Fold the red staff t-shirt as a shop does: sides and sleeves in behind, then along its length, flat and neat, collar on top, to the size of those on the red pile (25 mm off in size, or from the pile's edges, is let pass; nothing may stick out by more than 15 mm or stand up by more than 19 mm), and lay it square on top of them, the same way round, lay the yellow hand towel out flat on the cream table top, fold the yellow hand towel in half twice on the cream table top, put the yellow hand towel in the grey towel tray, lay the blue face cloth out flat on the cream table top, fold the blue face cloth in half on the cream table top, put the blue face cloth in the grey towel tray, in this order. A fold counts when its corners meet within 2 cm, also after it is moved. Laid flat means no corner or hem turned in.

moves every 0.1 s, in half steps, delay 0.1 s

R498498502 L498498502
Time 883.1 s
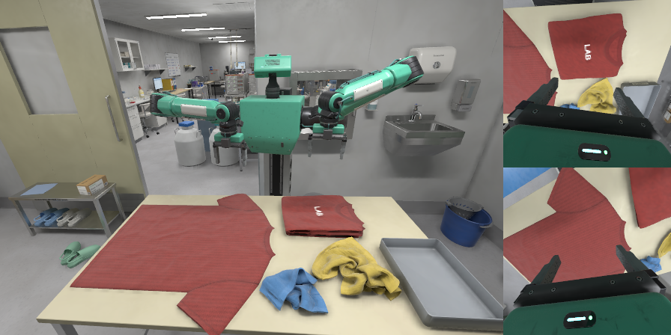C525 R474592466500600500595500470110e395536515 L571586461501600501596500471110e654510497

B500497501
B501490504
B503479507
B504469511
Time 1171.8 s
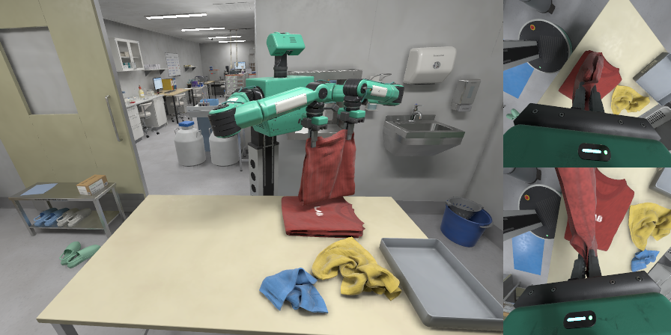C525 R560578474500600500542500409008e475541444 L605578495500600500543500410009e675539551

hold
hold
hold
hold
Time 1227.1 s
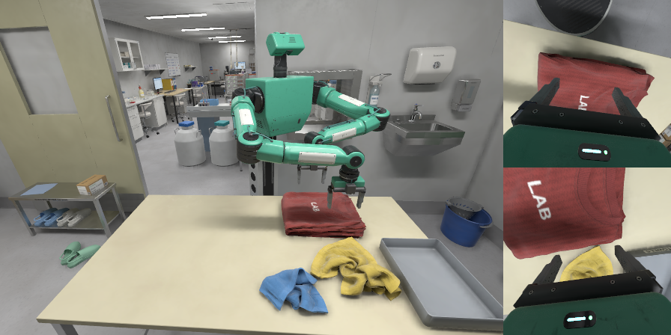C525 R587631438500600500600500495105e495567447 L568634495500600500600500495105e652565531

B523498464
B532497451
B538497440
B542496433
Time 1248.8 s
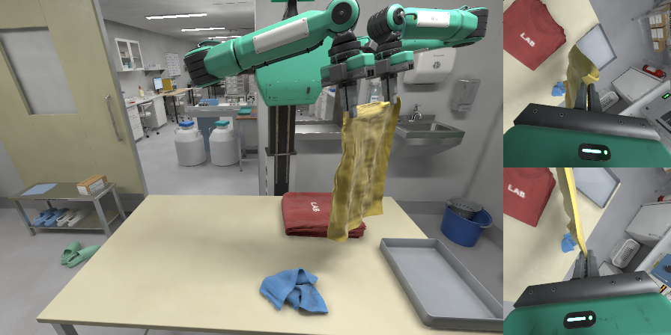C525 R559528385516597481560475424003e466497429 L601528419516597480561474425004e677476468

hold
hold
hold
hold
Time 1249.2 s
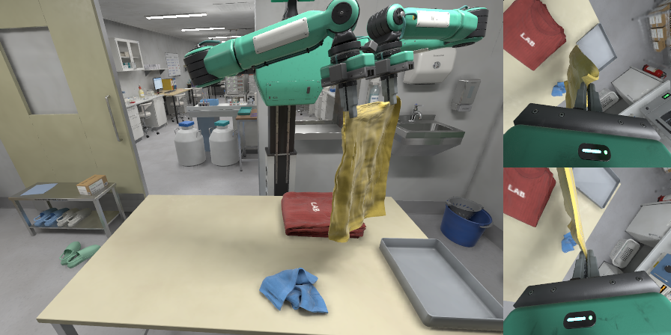C525 R559528385516597481560475424003e466497429 L601528419516597480561474425004e677476468

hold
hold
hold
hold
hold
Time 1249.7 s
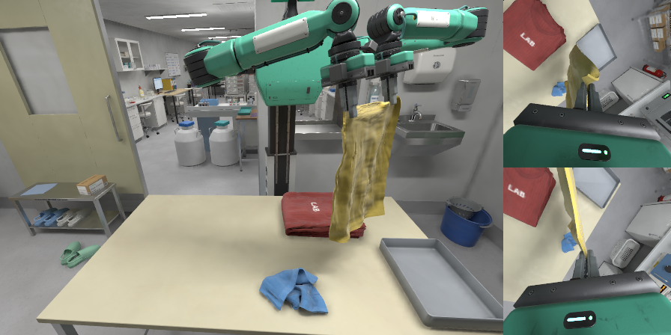C525 R559528385516597481560475424003e466497429 L601528419516597480561474425004e677476468

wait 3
R492500499498502500500 L498500500500502498500
R490502497496504500500 L496500496500504498500
R482502495496506500500 L491502489498506498500
R476502492496508500500 L487502481496508498500
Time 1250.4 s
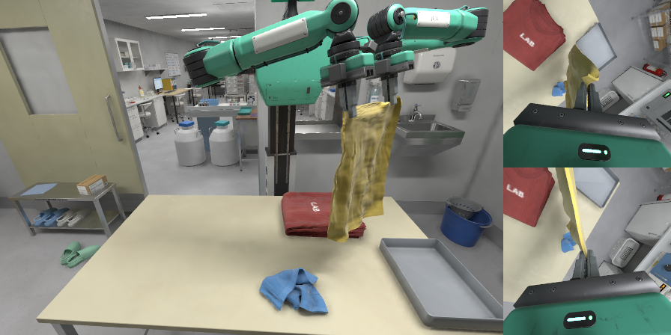C525 R558528385516597480559474424003e465497429 L601528418516597480560474424004e676476468

R469504490494512498500 L484502473496512496500
R465504488494516498500 L480504467496516496500
R463504487494516498500 L478504464494516496500
R463504487494516498500 L478504462494516496500
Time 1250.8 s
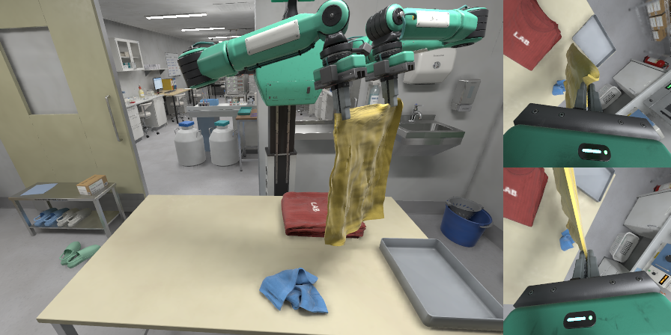C525 R553529383516596475552471420003e460498430 L598529412516596476552471420004e673476465

R465504488496516498500 L478504462494516496500
R467502488496516498500 L478502462494516496500
R467502488494516498500 L478502462494516498500
R467502490494516498500 L478504462494516498500e479500483
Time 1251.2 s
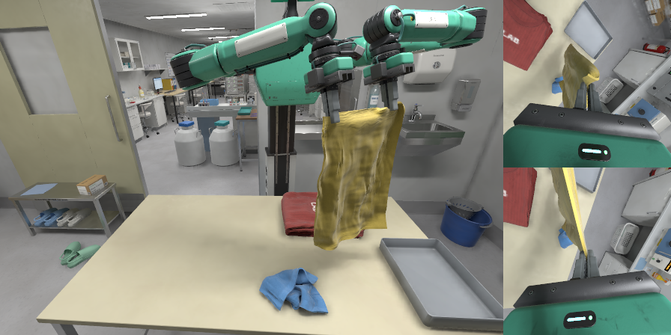C525 R546530379514594470542467415003e454499431 L594529404515594471542467416004e669477461

R467502490494516498500 L478504464494516498500
R467502490494516498500 L478502462494516498500
R469502490494514498500 L478504462494516498500
R471502490494514500500 L478504462494516498500
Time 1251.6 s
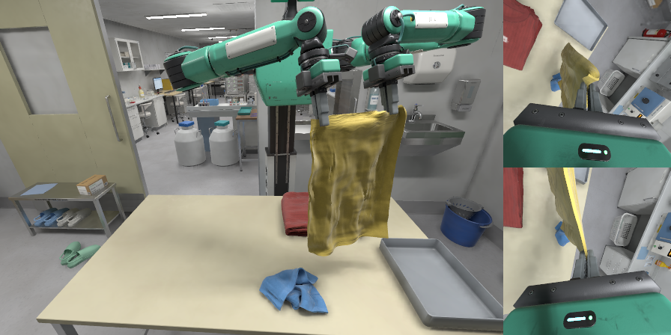C525 R538531376512593464530462412003e448500433 L589530394512593465530463412004e664477456

R471502490494516500500 L478504462492516497500
R471502490494516500500 L478504462492516497500
R471502490494514500500 L478504462494514498500
R473502490494514498500 L478502464494514498500
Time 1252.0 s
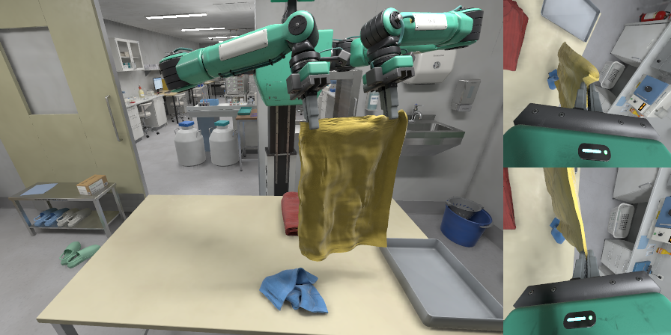C525 R532531374509591460521459411003e445500434 L585531386510591460521459411004e661478454

R473502490494514498500 L476502464492516497500
R472500492494514500500 L478504464492516497500e479504487
R476500494494514500500 L480504469494512500500
R482500495496510500500 L486502477496510500500
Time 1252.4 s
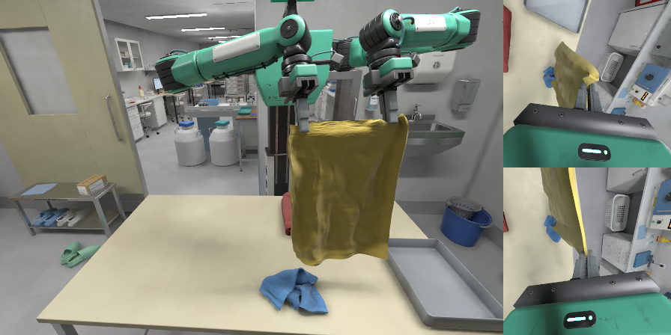C525 R526532371505589455510455411003e441502436 L579532377506589455510455411004e655479450

R488500497498506502500 L491500485496508500500
R492498499498506502500 L495500492
L498500496
hold
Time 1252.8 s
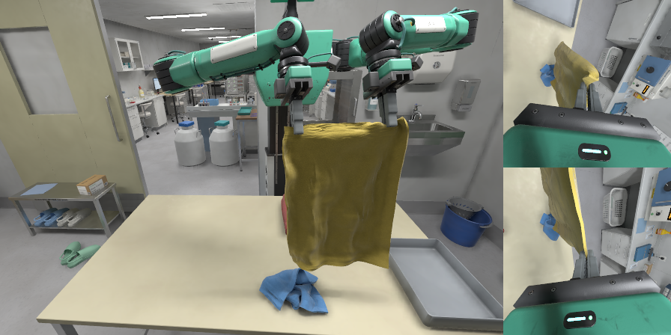C525 R523533370502588453506453412003e440501436 L577532374503588453507453412004e654480450

hold
hold
R500498502 B500499500
B499493498
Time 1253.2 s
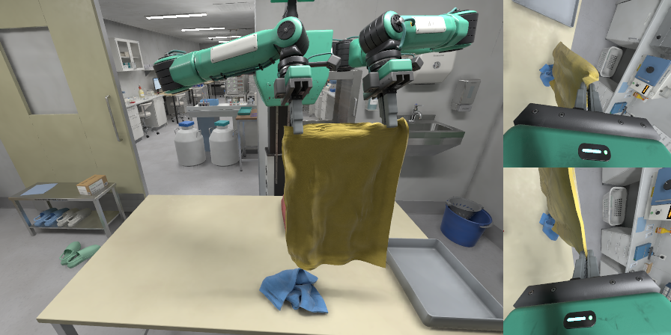C525 R523533370502588453506453412003e440501436 L577532374503588453507453412004e654480450

B497483496
B495472494
B493463492
B492454489
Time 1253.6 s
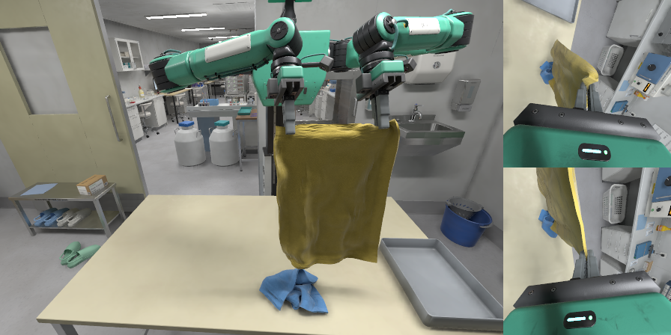C525 R513533371501588453505453412003e427501439 L567533374502588453506453412004e640480449

L492496504 B490447487
B489442487
B489439486
B488436485
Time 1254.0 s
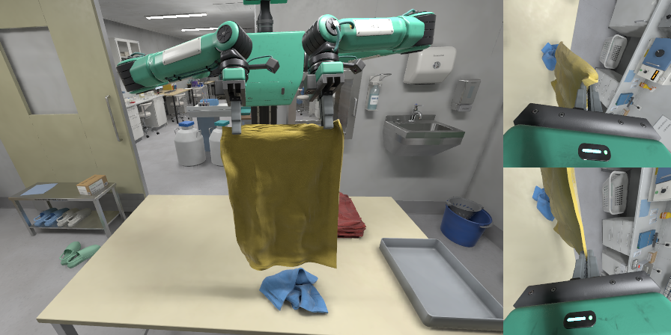C525 R485533374500588453502453412003e405501445 L538532376501588453502453412004e619480448

B488435484
R496498504 B488436485
B489440486
B489444487
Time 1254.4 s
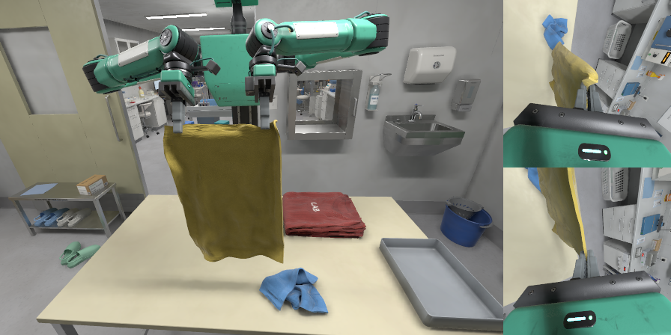C525 R444533382498588453497453412003e364501458 L498532380499588453498453412004e578480449

B491451488
L510498502500502500500 B493459490
B494468493
B496478495
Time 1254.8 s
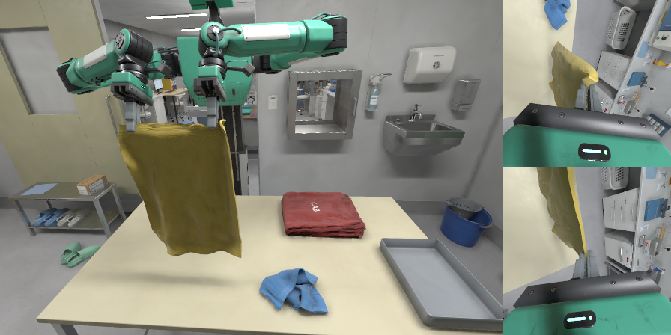C525 R419533388497588453494453412003e347501464 L473532384498588453495453412004e560480450

L508500503 B498489497
hold
hold
hold
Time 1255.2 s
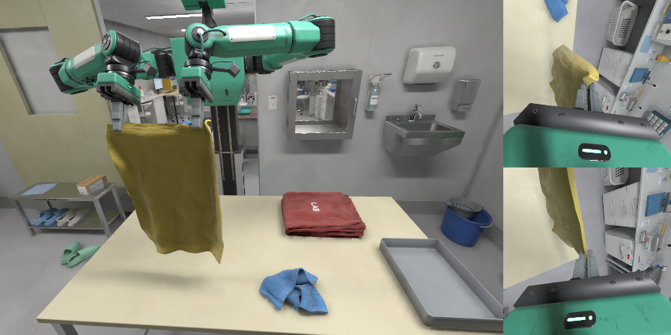C525 R412533389496588453494453412003e340501466 L465533386497588453494453412004e553480450

hold
L494496504
hold
hold
